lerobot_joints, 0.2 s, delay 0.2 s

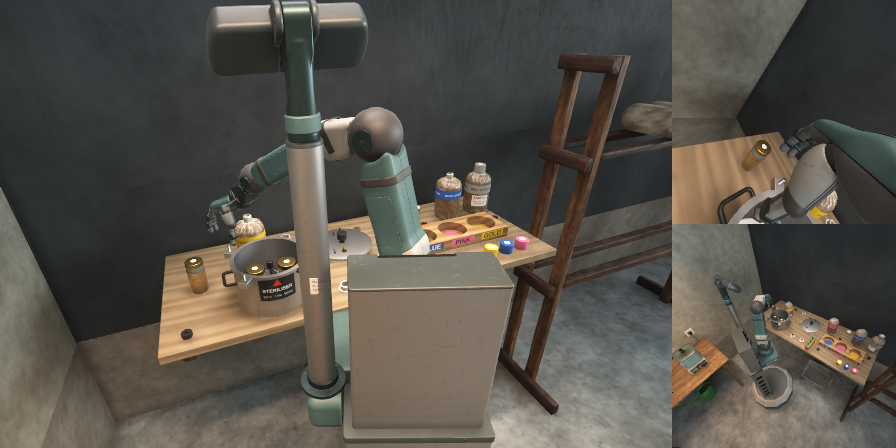R joints -57 6 113 15 7, 343 469 260, 2 17 -99, 62 77 15, 75, tips 15 2 124, 23 92 126, 6 92 126. Torso joints 570. Base. Camera -577 114 762, 89 3 -46, 2 -100 -4
{"j1.pos": -56.9, "j2.pos": 6.3, "j3.pos": 112.9, "j4.pos": 15.1, "j5.pos": 7.1, "grip.pos": 79, "thumb_x.pos": 15.2, "thumb_y.pos": 1.6, "thumb_z.pos": 124.5, "index_x.pos": 23.4, "index_y.pos": 91.7, "index_z.pos": 125.7, "middle_x.pos": 6.4, "middle_y.pos": 92.3, "middle_z.pos": 125.6, "t1.pos": 570.5, "forward.pos": 0.0, "left.pos": 0.0, "turn_left.pos": 0.0}

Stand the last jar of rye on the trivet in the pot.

{"j1.pos": -61.1, "j2.pos": 13.8, "j3.pos": 103.3, "j4.pos": 15.7, "j5.pos": -16.0, "grip.pos": 79, "thumb_x.pos": 15.3, "thumb_y.pos": 1.3, "thumb_z.pos": 124.5, "index_x.pos": 23.3, "index_y.pos": 91.9, "index_z.pos": 125.7, "middle_x.pos": 6.4, "middle_y.pos": 92.5, "middle_z.pos": 125.7, "t1.pos": 570.4, "forward.pos": -0.1, "left.pos": 0.0, "turn_left.pos": 0.0}
